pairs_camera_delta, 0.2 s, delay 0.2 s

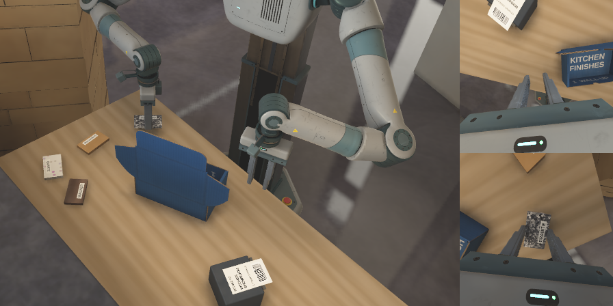R -280 -116 1734, -10 69 72, -12 -73 68, 55. L 78 78 1391, -10 68 72, -92 -34 19, 34. Base. Camera 1262, 10 -68 -72

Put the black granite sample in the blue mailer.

R: position x=+46 y=-8 z=-94 rotation rx=+1.2 ry=-8.8 rz=-9.4 grip=-10 | L: position x=+0 y=+0 z=+0 | base forward=+0 left=+0 turn_left=+0.0
